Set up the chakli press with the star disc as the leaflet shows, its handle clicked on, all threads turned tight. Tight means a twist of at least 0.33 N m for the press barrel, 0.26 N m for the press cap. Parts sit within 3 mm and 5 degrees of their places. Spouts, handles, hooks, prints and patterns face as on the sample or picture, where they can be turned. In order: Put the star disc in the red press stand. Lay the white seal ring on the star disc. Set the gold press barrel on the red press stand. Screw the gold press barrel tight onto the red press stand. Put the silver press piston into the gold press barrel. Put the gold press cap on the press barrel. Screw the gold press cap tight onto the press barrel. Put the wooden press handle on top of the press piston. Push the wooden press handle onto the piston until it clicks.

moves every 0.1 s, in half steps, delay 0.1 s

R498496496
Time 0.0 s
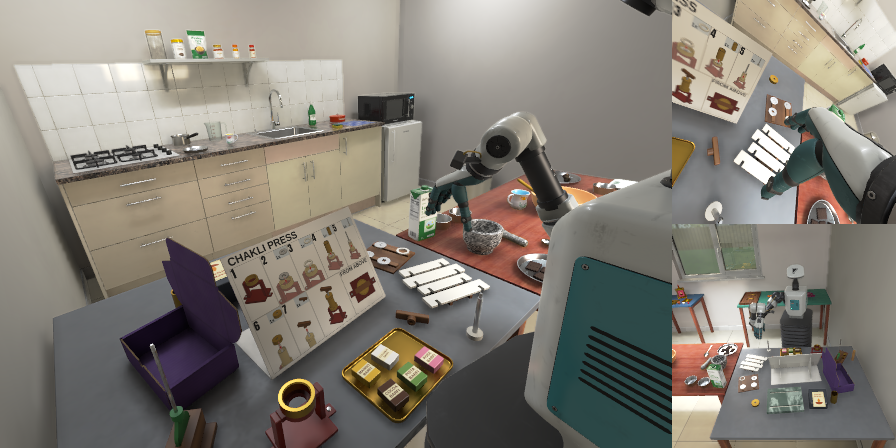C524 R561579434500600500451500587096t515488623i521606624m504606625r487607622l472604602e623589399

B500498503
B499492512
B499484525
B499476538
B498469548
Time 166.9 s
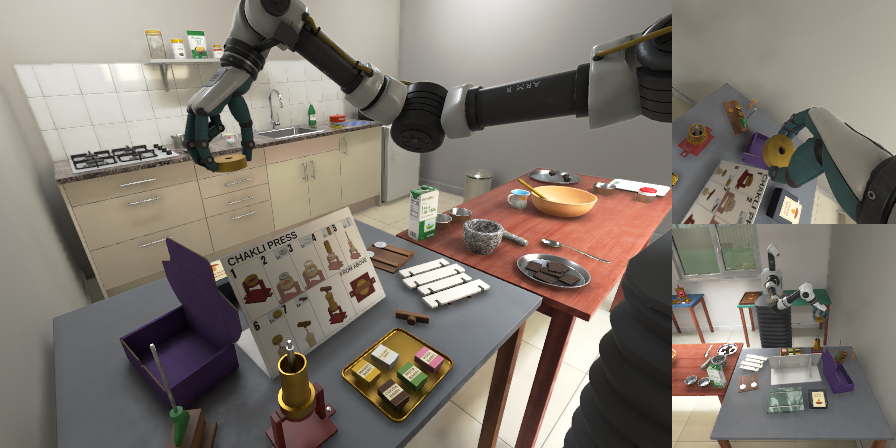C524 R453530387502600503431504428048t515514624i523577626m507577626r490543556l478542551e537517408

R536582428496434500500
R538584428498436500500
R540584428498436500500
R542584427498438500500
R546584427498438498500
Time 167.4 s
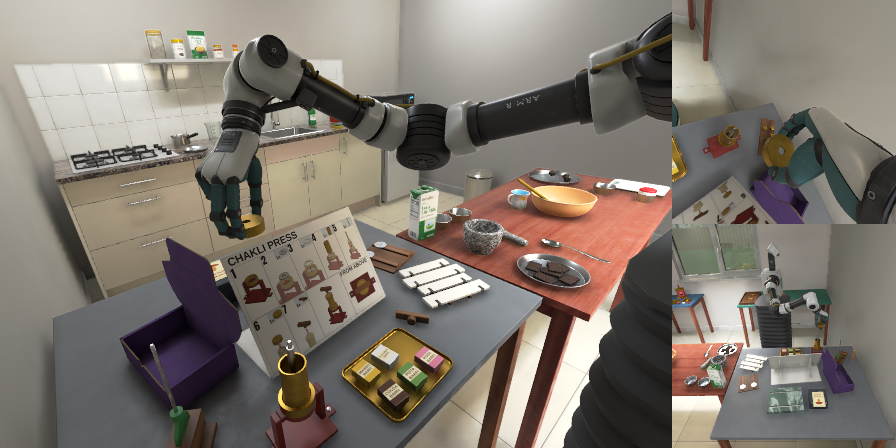C524 R462551370500600502479502402048t515514624i523577626m507577626r490543556l478542551e538526406

R546582429498438498500
R546582431498438500500
R542576435496444500500
R539566444498452500500
R528546458498464500500
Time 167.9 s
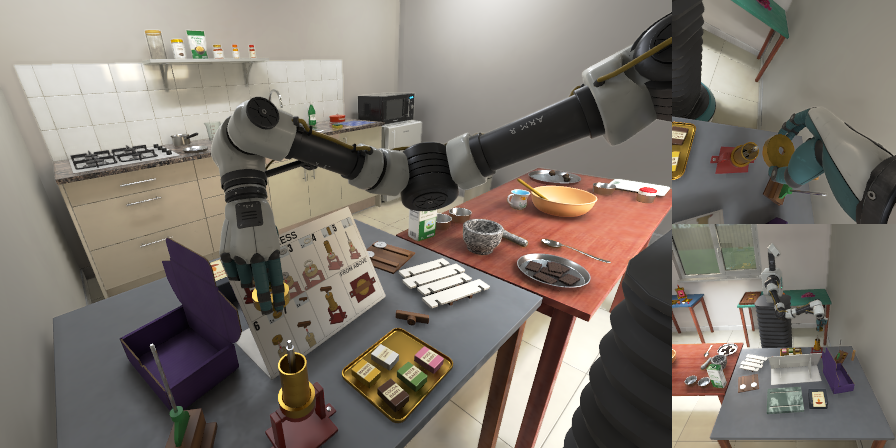C524 R472572353500600500529500404048t515514624i523577626m507577626r490543556l478542551e537541393

R518526473500478500500
R509508489500490500500
R506500498
hold
Rt502518497
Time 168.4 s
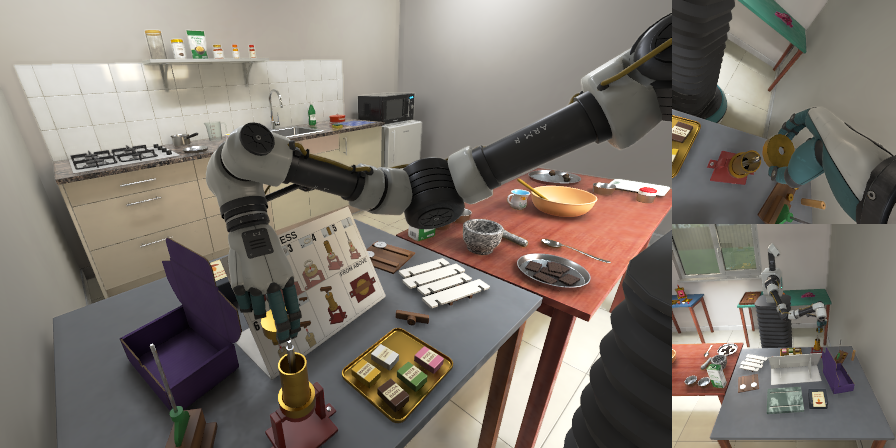C524 R474578348500600500542500409048t515514624i523577626m506577626r490543556l478542551e536546386

hold
hold
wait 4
R502494500
hold
hold
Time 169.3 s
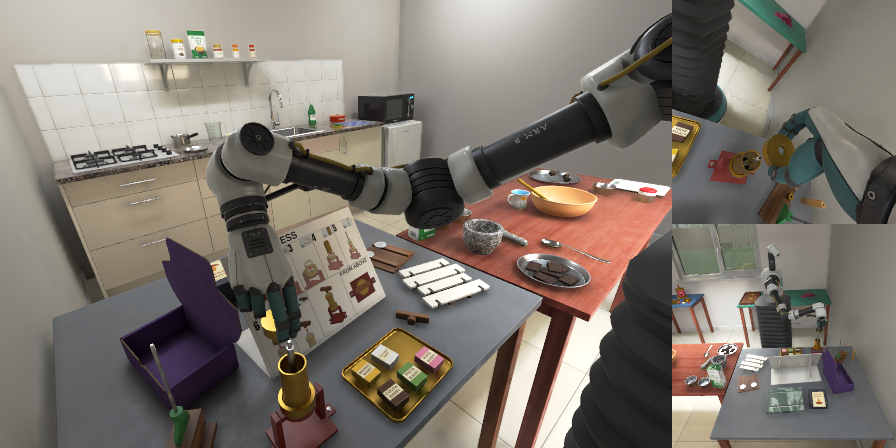C524 R474578348500600500542500409048t515514624i523577626m506577626r490543556l478542551e536546386

R504496498
hold
R504500500
R504508504
R506522508
R509538512
R511548513
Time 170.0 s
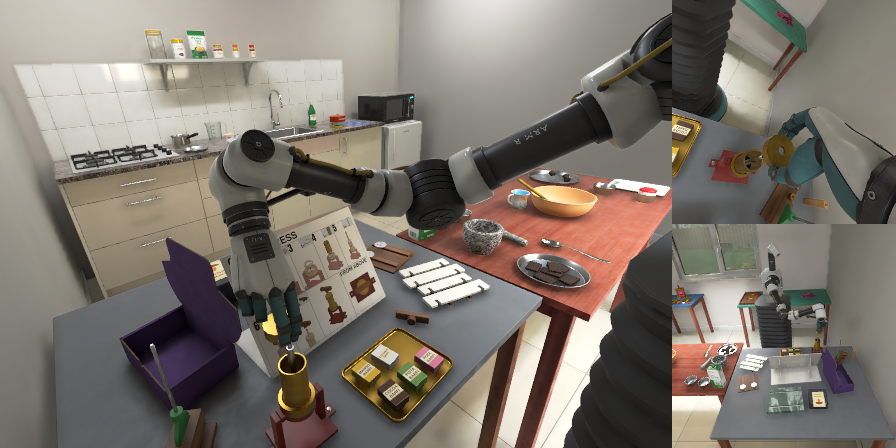C524 R475581349500600500542500409048t515514624i523577626m506577626r490543556l478542551e537546386

R509546512
R506538508
R504530502
R504524500
R504520498
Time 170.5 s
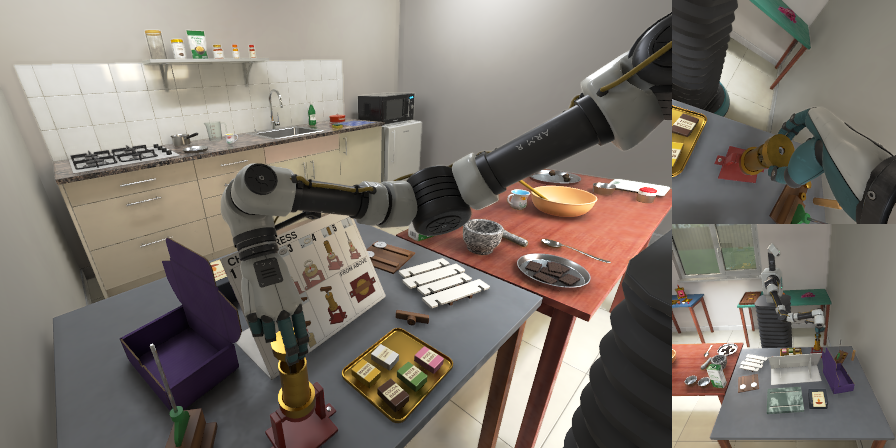C524 R476592351500600500542500409048t515514624i523577626m506577626r490543556l478542551e540549386

R504516500
hold
hold
hold
R504504498
R504514498
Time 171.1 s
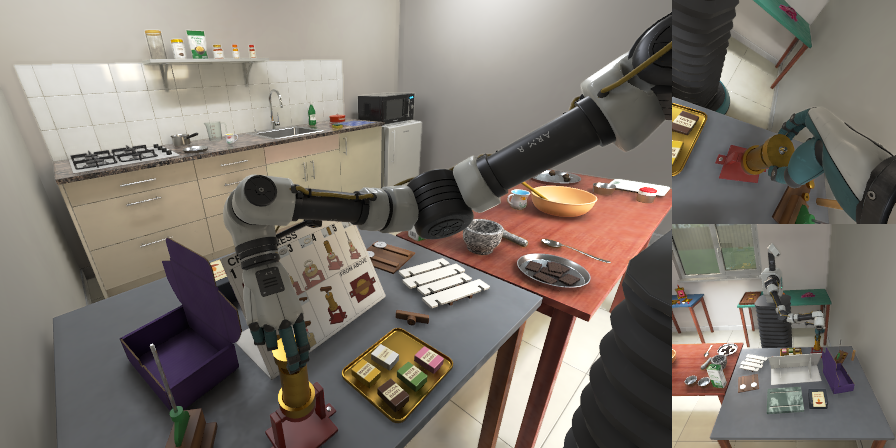C524 R476595352500600500542500409048t515514624i523577626m506577626r490543556l478542551e540551385

R504520498
R502520500
R502516500
R502512500
hold
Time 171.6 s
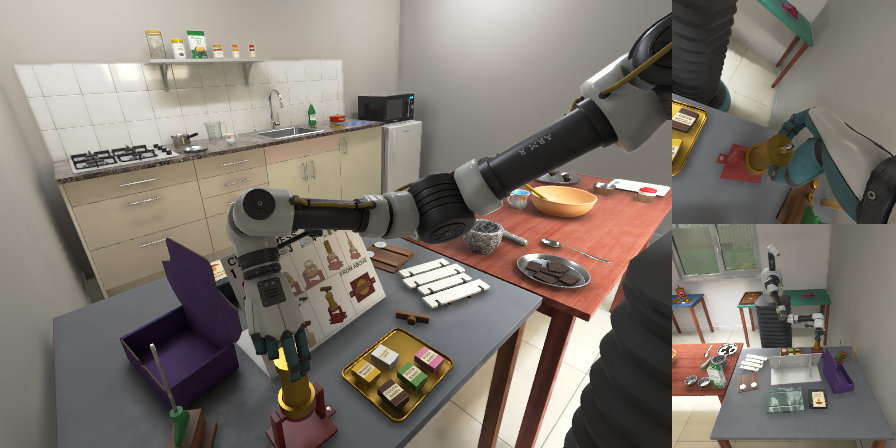C524 R476600351500600500542500409048t515514624i523577626m507577626r490543556l478542551e540552383

hold
R502502500502530500500
R500502500502562500500
R502502502500590502500t499518497i500491498m500491497
R502502502500600502500
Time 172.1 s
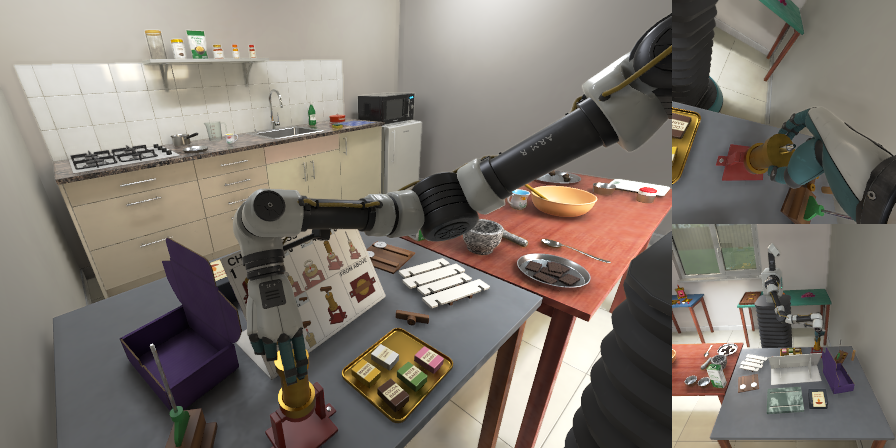C524 R476601351500600501525501403048t516514624i523577626m507577626r490543556l478542551e544553389

R502502500498600500500
R500500500498596500500
R500500498498592500500
R500500498500590502500
R500500498500590502500t502517498i498491499m499490498
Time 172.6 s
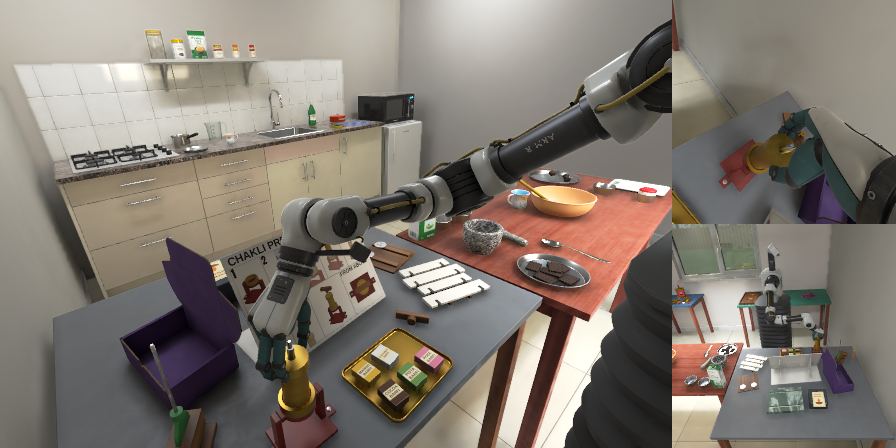C524 R476601352500600501447501415048t514515624i525578625m507578625r490543556l478542551e558551407

R500500500500594502500
R500500500498600502500
R500500500500610502500
R500498500500616502500
R500498500500622500500
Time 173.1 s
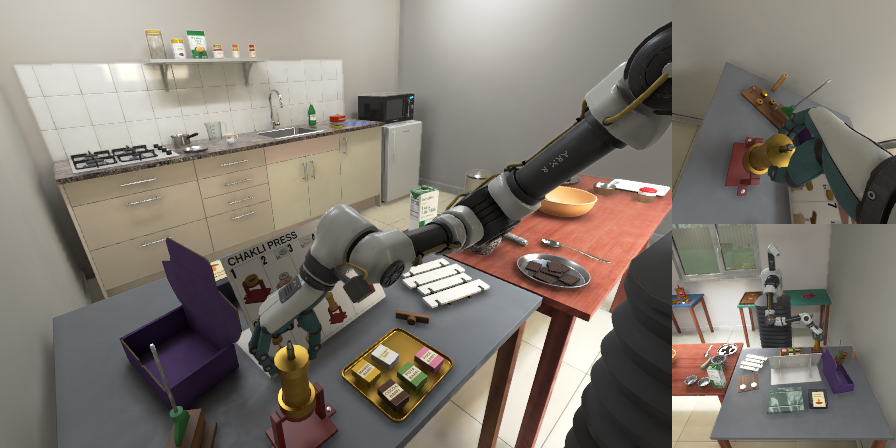C524 R475601352500600500402500479048t516514624i524577625m506577625r490543556l478542551e568566397

R502498500500622500500
R502498500502622500500
R502498500502624500500
R502498500502620500500
R504498500502606500500
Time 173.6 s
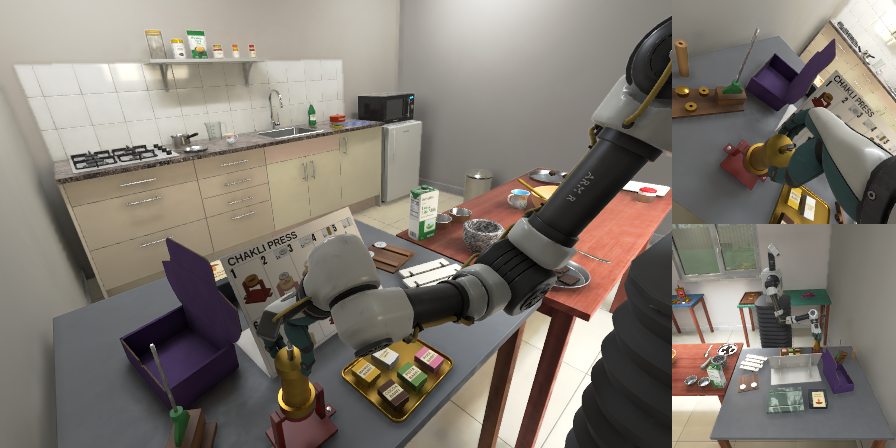C524 R475601352500600499431501572048t515514624i524577625m506577625r490543556l478542551e565575363

R504498500504584500500
R504496500502550500500
hold
hold
R504498500502500502500m500492498
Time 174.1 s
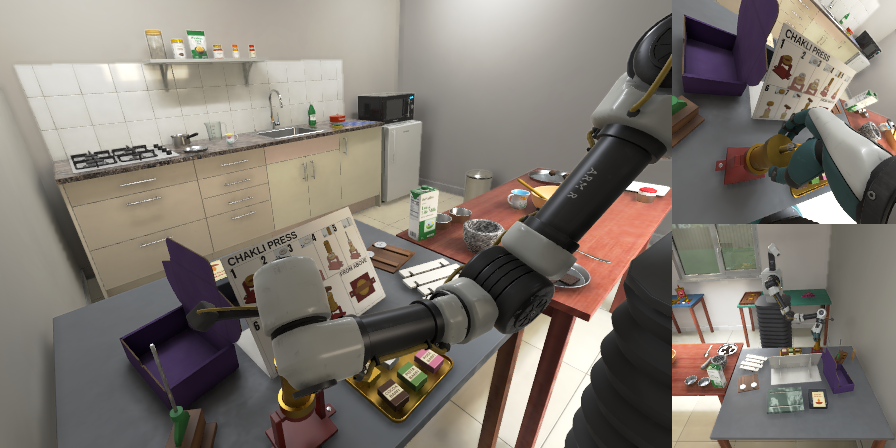C524 R475601352500600500483500598048t514514624i524577625m506577625r490543556l478542551e555570351

Rt501509499i499496500m500496499
R502498500500494500500t500499500i500501500m500501500
R502498500500482500500t500498500i500502500m500502500
R502498500500464500500t500496500i500504500m500504500
R502498500502432500500t500494500i500507500m500507500r500499502l500499502
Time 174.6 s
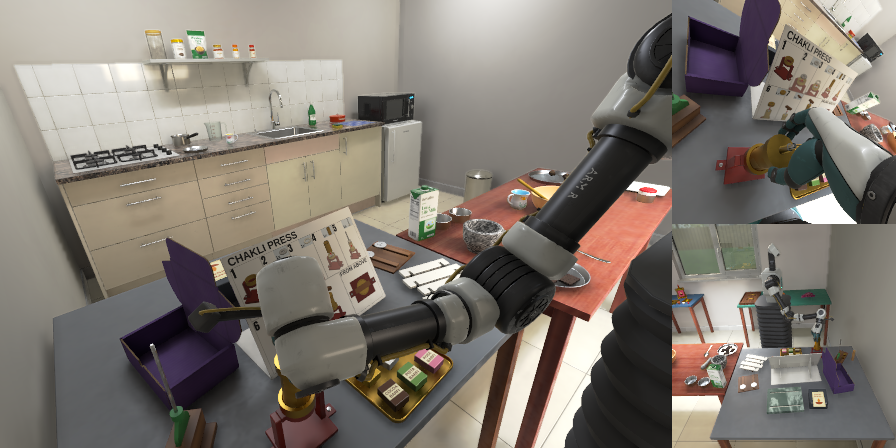C524 R475601352500600500478500598051t515512624i524578625m506578625r490543556l478542551e556571352

R502496500500402500500m500507500r500497504
R504496500500384500500t500498500m500504500r500498506l501498506
R504494500500380502500t500501500i500501500r500499503l501499503
R504496498500380502500r500500502
R502496498500380500500r500500502l501499503
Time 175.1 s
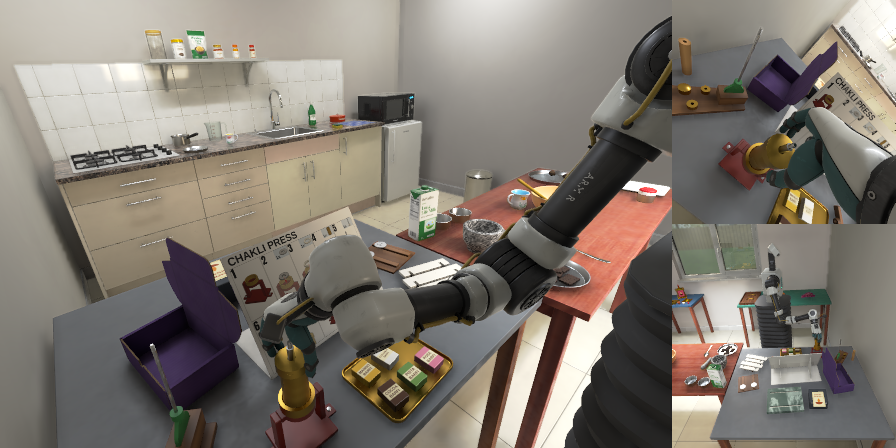C524 R476601352500600500416500554063t515507624i524585625m506585625r490541561l478540556e567576370

R502496496500380500500
R502496496498382500500r500500502
R502496496498390500500r500500502l500500502
R502494498498398498500r500500502
R500496498498404498500r500500502
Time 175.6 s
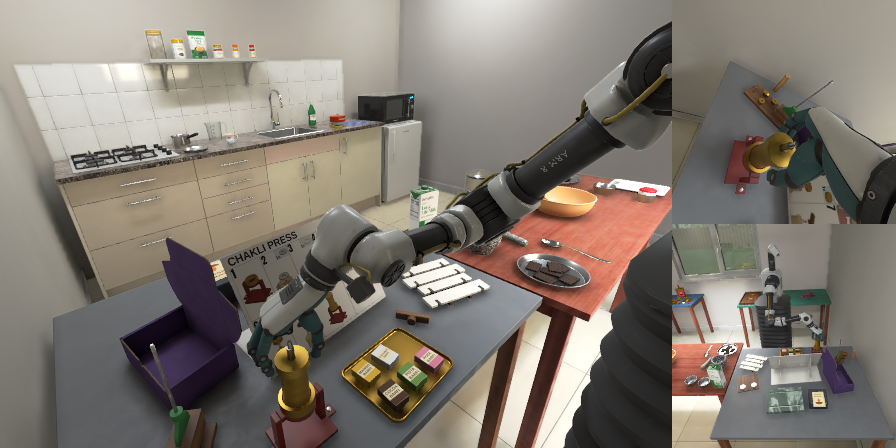C524 R476601352500600501409500459062t515508624i524585625m506585625r490540564l479539559e567561403

R498496498498408498500
R498496498498410500500
R500494498500410500500
R500494498500408500500
R500496498500402498500
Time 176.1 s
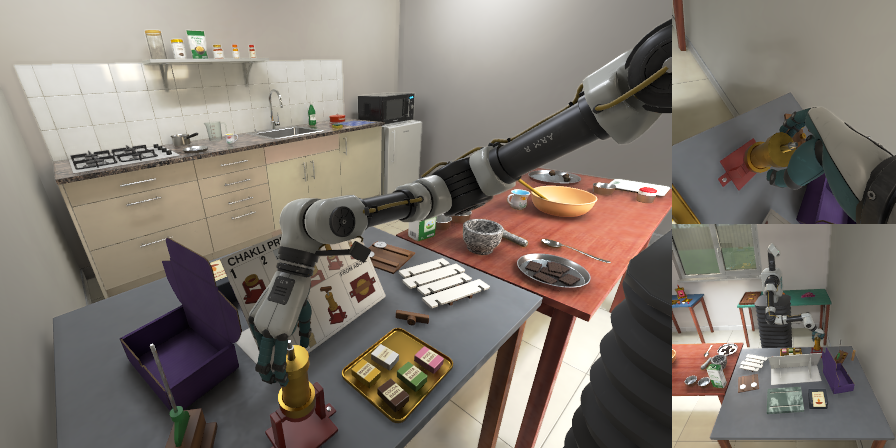C524 R476601352500600501465501406062t515508624i524585625m506585625r490540566l479539560e556551406

R500496498500392498500
R502496496500394500500
R504496496500412500500
R504496498500440500500
R504496500502470498500
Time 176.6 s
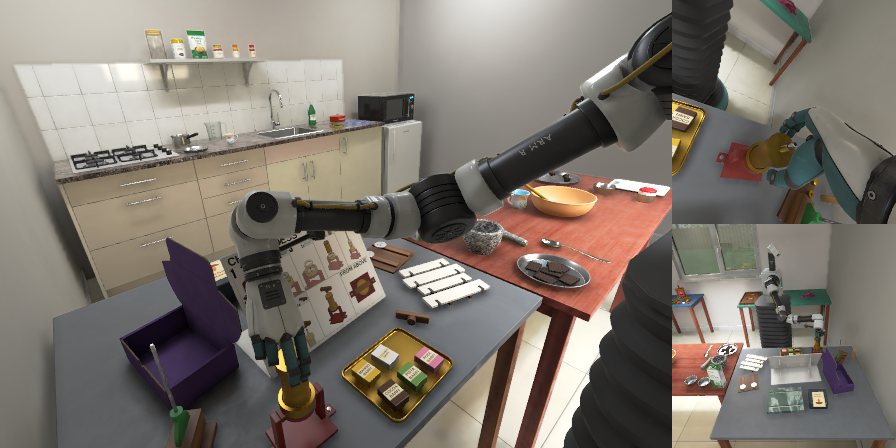C524 R475601352499600500545500411062t515508624i524585625m506585625r490540566l479539560e540552382

R504496502502490500500
R504496502502498500500
hold
hold
Rt500503500i500497500m500497500
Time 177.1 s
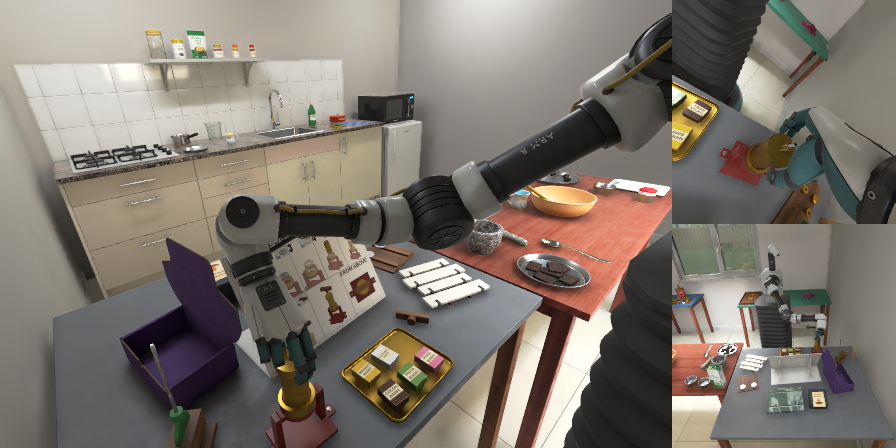C524 R476601352500600500557500418062t515508624i524585625m506585625r490540566l479539560e537551377

R504496498500504500500t500505500i500495500m500495500
R504496500500510500500
R504496500500520500500t500504500i500495500m500495500
R504496500500540502500t500504500i500495500m500495500
R502496500500560502500t500499500i500495500m500495500
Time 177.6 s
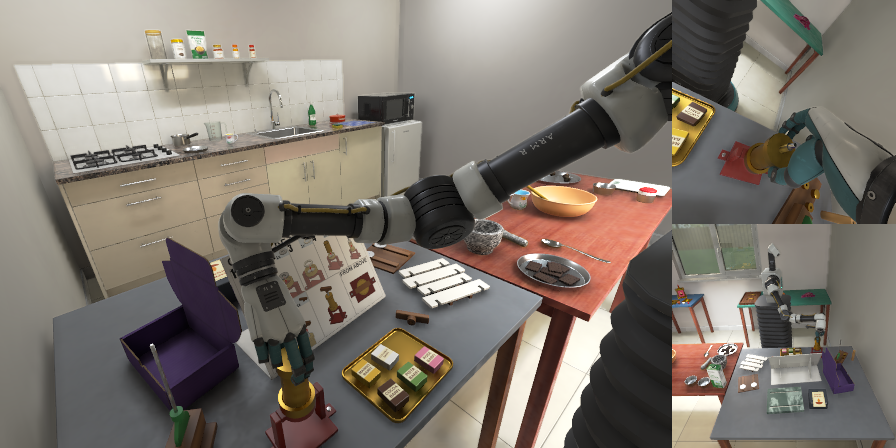C524 R475601351500600500549500413052t515513624i524580626m506580625r490540566l479539560e538551379

R502496502500584502500t501500500i500499500m501500500
R502496504500600500500t501508499i499496499m500497499r500500499l500500499
R504496502500602500500t501516498i499492499m500493498r500500497l500500497
R504496500498598500500t502521497i499489499m500490498l501500497
R502496498498592502500t502518497m500489497r500500497
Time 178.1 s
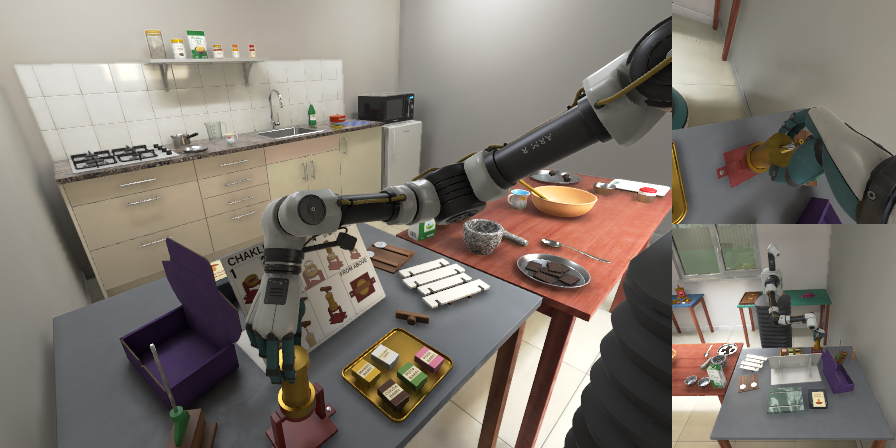C524 R476601352500600501486501401049t514515624i524579625m506579625r490540565l479539559e551552400

R502496498498590502500t503519497i499487498m500488497r500500497l501501497
R502496498500588502500
R504496498500592502500t502519497r500500497
R502496498500598502500i498488498r500500497l500500498
R502496498500604502500
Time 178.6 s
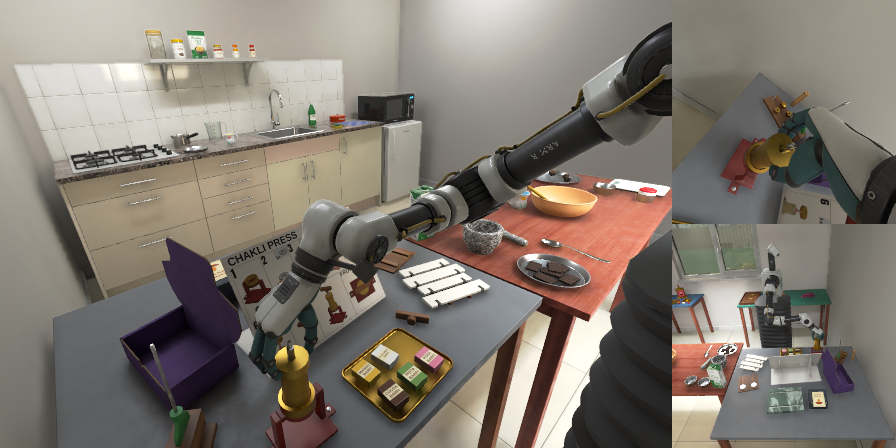C524 R476601352500600500416500445048t514515624i525578625m506578625r490540560l479540554e563555407

R502496498500612502500
R502496498502618502500r500501498l500501498
R502496498502624500500
R502496498502622500500
R502496498502622500500r499501499l500501499
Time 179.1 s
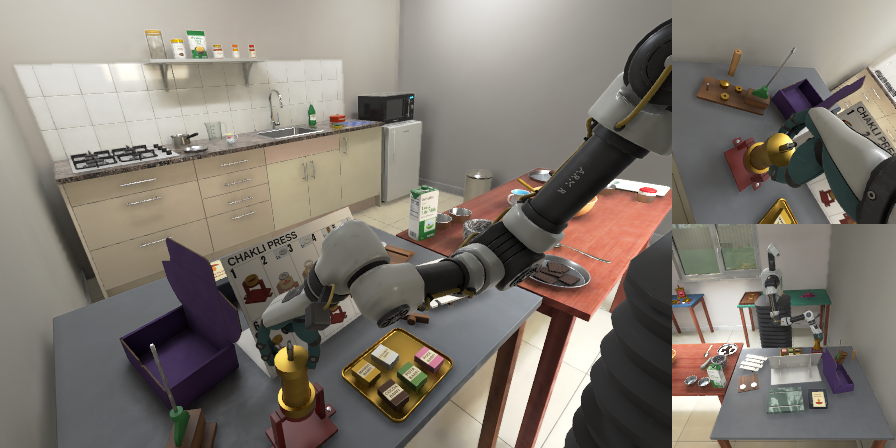C524 R476601352500600499407501537048t515515624i524578625m506578625r491541557l479541552e569574380

R502496498502622500500
R502496498502622500500
R502494498502610500500
R502494498504570500500
R502494498504530500500
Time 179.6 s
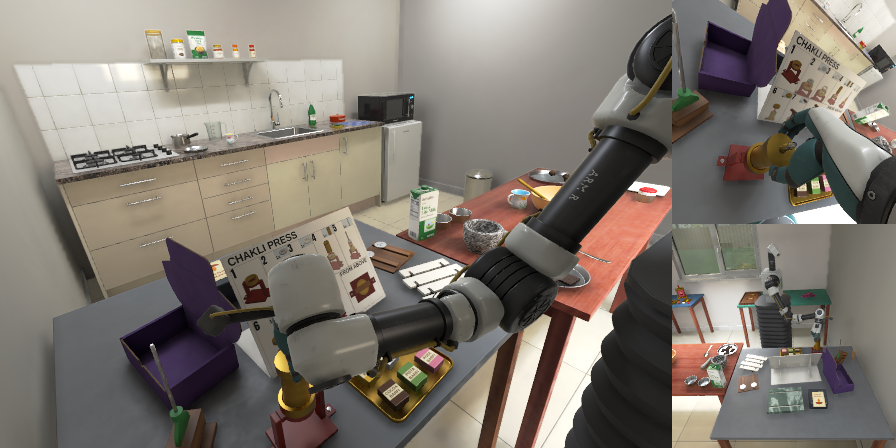C524 R476601352500600499477501597048t514515624i524578625m506578625r490542556l478542551e558572353

hold
hold
Rt504521497m500490498r500501499
hold
hold
R500494498
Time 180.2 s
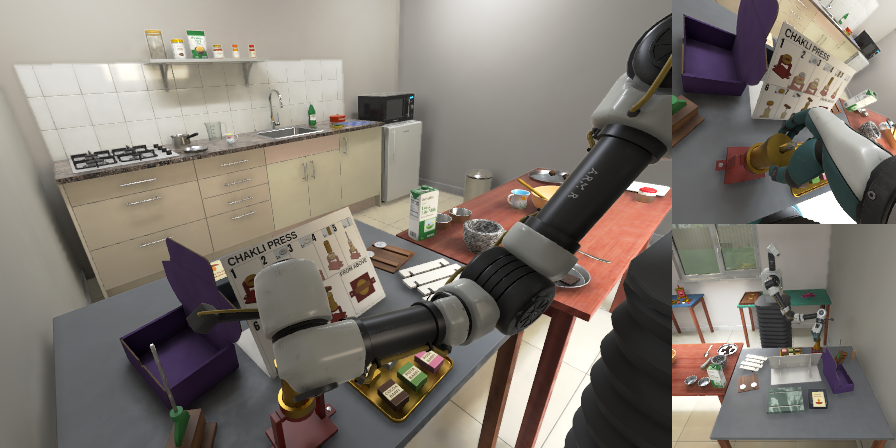C524 R476601352500600500483500599048t514515624i524578625m506578625r490542556l478542551e555570350

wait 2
R500494498500498500500t502515498i499492499m500493498
R500494498500494500500t501504500i500498500m500498500
R500494498500482502500t500499500i500501500m500501500
R502494498500464502500t500497500i500503500m500503500
R502494498500432502500t501495500i500505500m500505500r500500501
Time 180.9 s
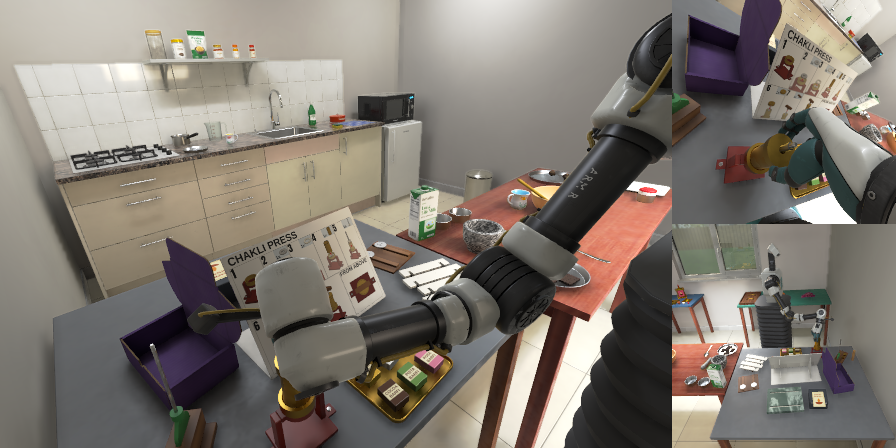C524 R476601352500600500479500598050t514514625i524579626m506579626r490543556l478542551e556570351

R502496500502402500500t501493500i500507500m500507500r500497503l500499501
R502498502502384500500t501496500i500504500r500498506l501498505
R504498502500380500500m500502500r500499504l500498504
R504496500500380500500r500500507
R504496498500378500500t500501500l500499505
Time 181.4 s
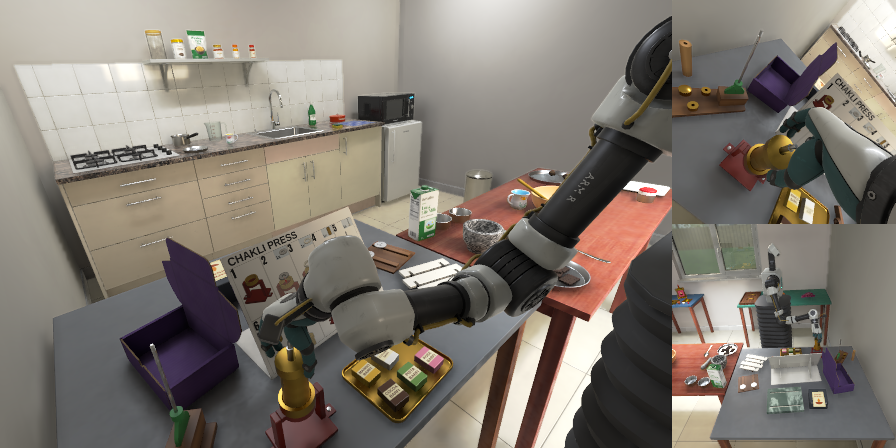C524 R475601352500600500416500554063t515508625i524586626m506586626r490540560l479540554e567576369

R502496498500380500500
R502498498498382500500r500500502
R502498498498390498500
R502496498498398498500
R502496498498406498500
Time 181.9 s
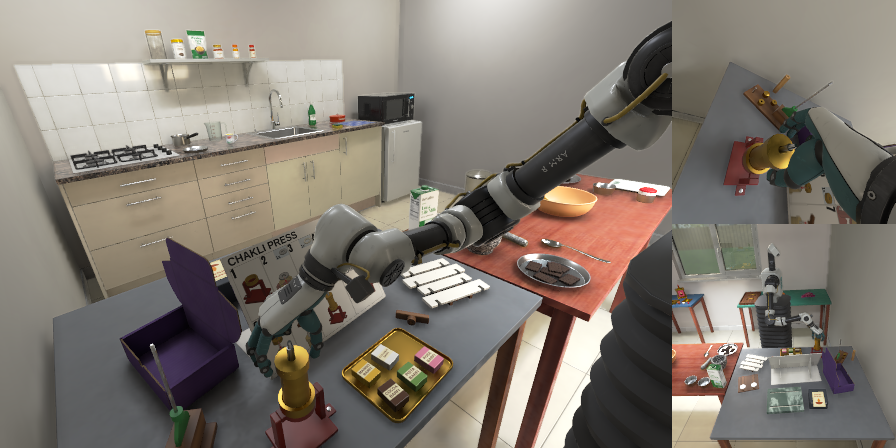C524 R475601352500600501409500458062t515509625i524586626m506586626r490540566l478539559e566561402

R500498500498410500500
R500498500500410500500
R500496500500410498500
R500496498500406498500
R500496498500400498500
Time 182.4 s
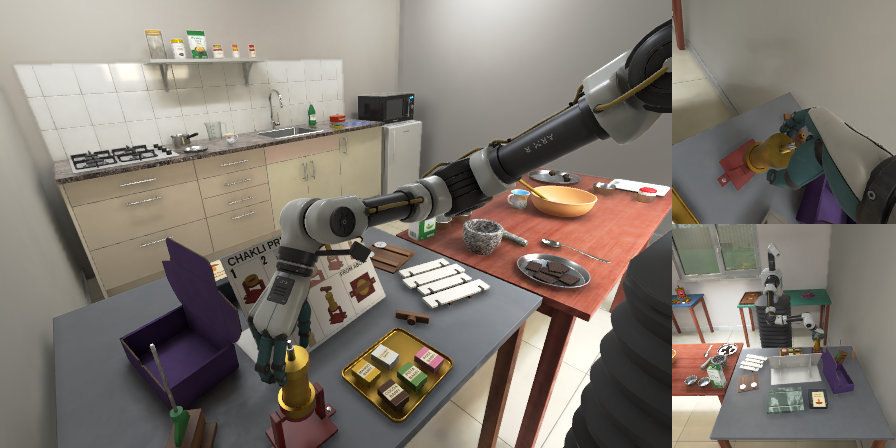C524 R476601352500600501464501407062t515509625i524586626m506586626r490540566l478539559e556551405

R502496498500392500500
R504494496500392500500
R504496496500412500500
R504496498500440498500
R504496502502470498500
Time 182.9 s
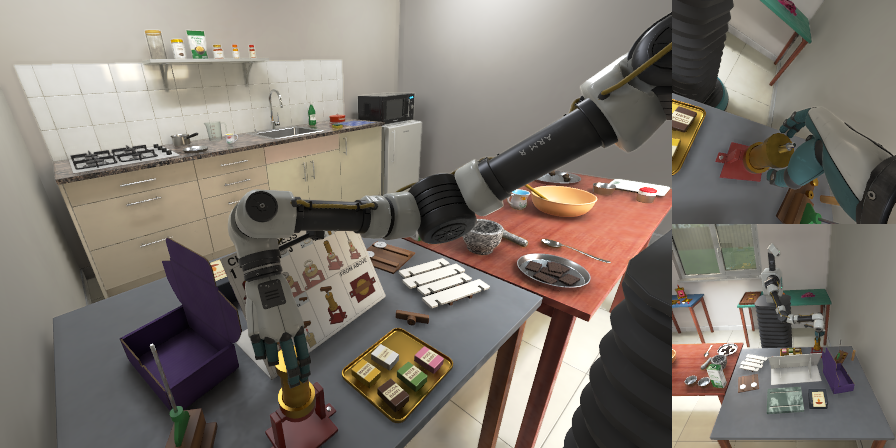C524 R475601351499600500545500411062t515509625i524586626m506586626r490540566l478539559e540552382

R504496502
hold
hold
hold
hold
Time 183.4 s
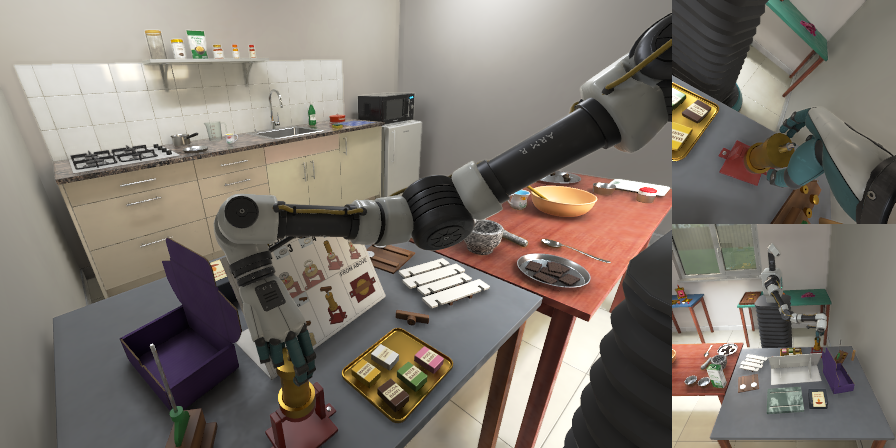C524 R475601352500600500557500418062t515509625i524586626m506586626r490540566l478539559e537551377

hold
R504498500
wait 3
Rt500504500i500495500m500495500
R504496500500502500500
R504496500500510502500t500504500m500495500
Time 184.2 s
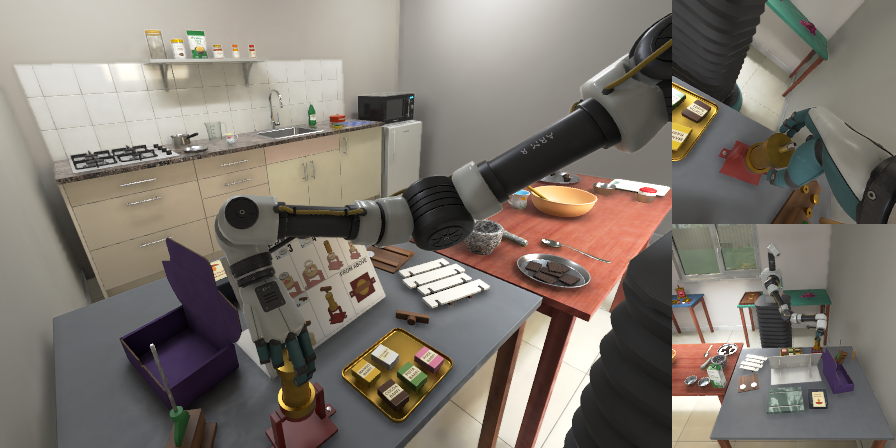C524 R475601352500600500557500418061t515509625i524585626m506585626r490540566l478539559e537551377

R504496500500520502500t500504500i500495500m500494500
R504496500500538500500t500504500i500495500m500494500
R502496500500560500500t500499500i500495500m500498500
R502496502500584500500t501504500i500498500m500497499
R502496502500600502500t501512499i499495499m500494498r500500498l501501498
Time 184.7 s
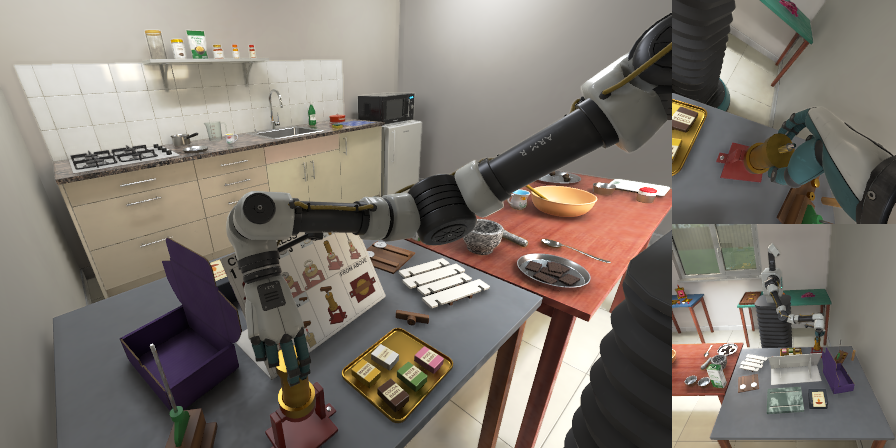C524 R475601351500600501535501406051t514512625i524579626m506578626r490540566l478539559e542553385

R504496502498602502500t502520497i499492499m500490497r500500497
R504496500498596502500t502520496i499490498m500489497l501501497
R504498498498592500500t502520496i499488498m500487497r500500497
R502496496498590500500r500500497l500500498
R502496496498590502500l500500498
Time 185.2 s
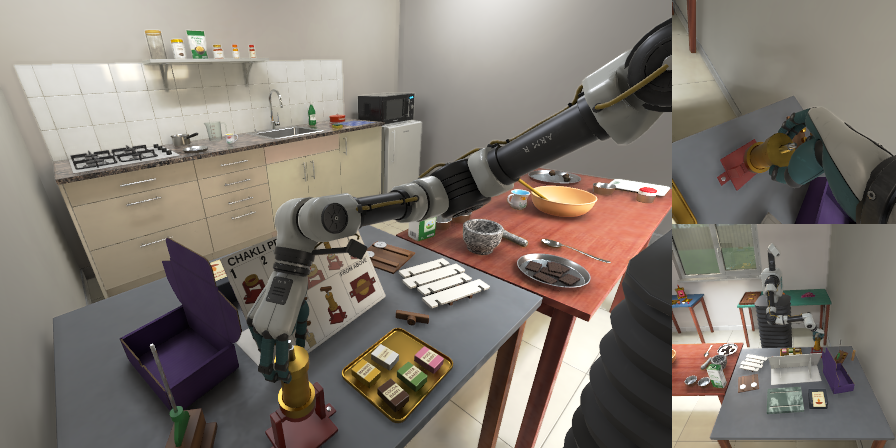C524 R476601352500600501456501410048t514515624i524578625m506578626r490540563l479540557e557551406

R502496498500592502500r500500497l500500498
R504496498500598502500
R502496498500604502500t504520497m500488497r500501497l500501498
R502496498500614502500
R502496498500620502500
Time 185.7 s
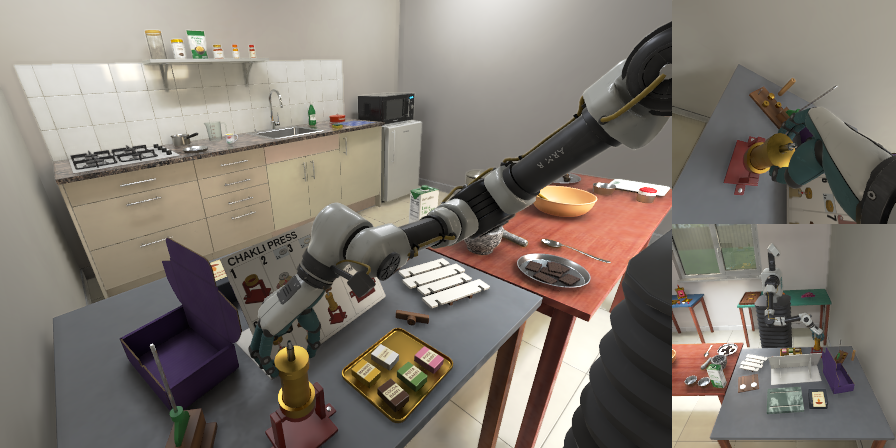C524 R476601352501600500405500468048t514515624i524578625m506578626r490540559l479540554e567563400

R502496496502624502500r500501498l500501498
R502496496502622500500
R502496496502622500500
R502496496502622500500r499501499
R502496496502622500500
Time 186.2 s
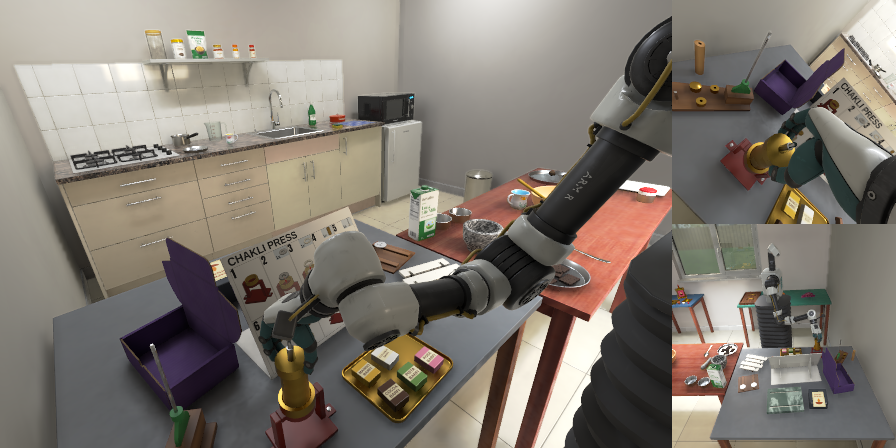C524 R476601352500600499422501563048t515515624i524578625m506577626r490542556l478542551e566576367

R500496496502610500500
R500496496502570500500
hold
R502496498502506500500
hold
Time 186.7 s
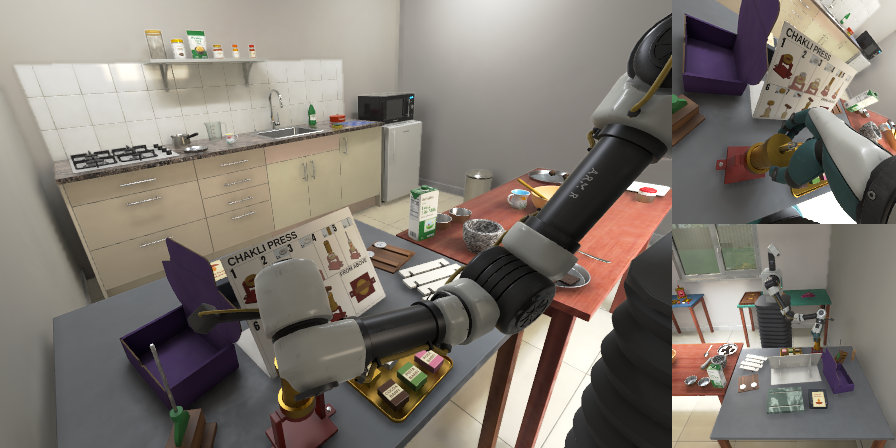C524 R476601352500600500483500599048t514515624i524577625m506578626r490542556l478542551e555570351

Ri498490499m500489497r500501500
Rt502510499i499495500m500495499
R500496496500496502500t499500500i500501500m500501500r500499500
R500496496500486502500t500497500i500502500m500502500r500499500
R502496498500472500500t500496500i500504500m500504500
